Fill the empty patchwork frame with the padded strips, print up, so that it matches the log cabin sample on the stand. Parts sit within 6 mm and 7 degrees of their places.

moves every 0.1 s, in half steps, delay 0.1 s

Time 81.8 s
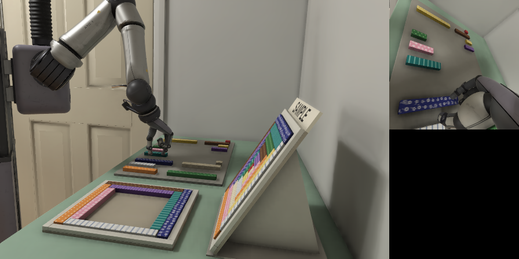C511 R479560481485599496581514556019t513517605i512561605m506537562r492534555e447449496

R528500639505460493500
R528498639505460491500
R526498640505460491500
R524498640505460493500
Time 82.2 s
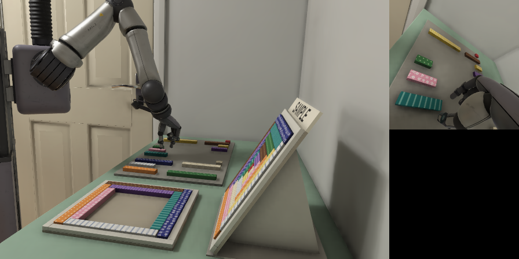C511 R484560504490599496567510574019t513517605i512561605m506537562r492534555e444450505

R522500640505460493500e496514529
R522498640507460493500e504514518
R522498640507460493500e507518519
R520498641507460493500e512522516
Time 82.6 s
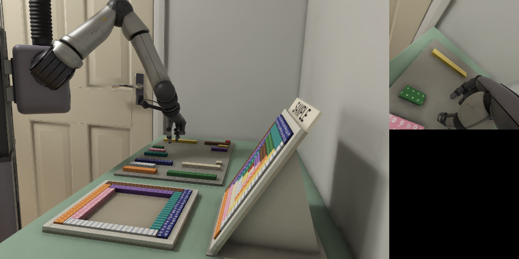C511 R488560524494600497551506586019t513517605i512561605m506537562r492534555e443452511

R517498635505462493500e516528516
R516500625505466493500e513532522
R512502601503472494500e510532527
R509506576503478495500e511528519
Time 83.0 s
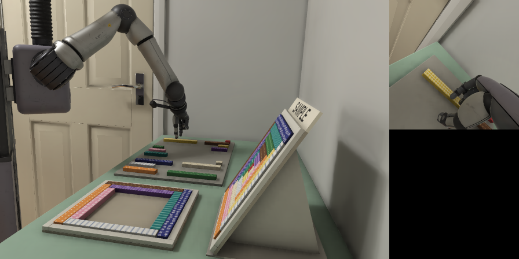C511 R492560546498600499531502595019t513517605i512561605m506537562r492534555e445457514

R505506550503486495500e513520506
Re510512499
hold
hold
